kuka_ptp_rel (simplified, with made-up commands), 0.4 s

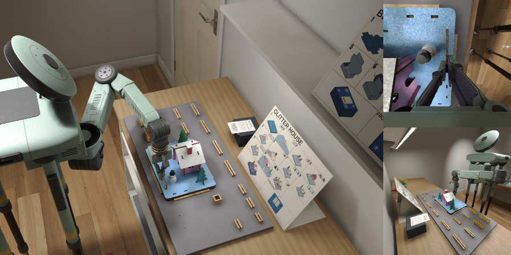R joints -66 106 77 144 70 84 12, 503 -44 77, 1 0 -100, -100 0 -1, 3. Torso joints 618. Base. Camera 173 -1180 1405, 28 69 -67, 93 -36 2

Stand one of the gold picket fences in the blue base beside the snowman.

PTP_REL {A1 0.21, A2 -0.17, A3 0.63, A4 0.12, A5 0.59, A6 -0.25, A7 0.05}
GRIP(0.2)
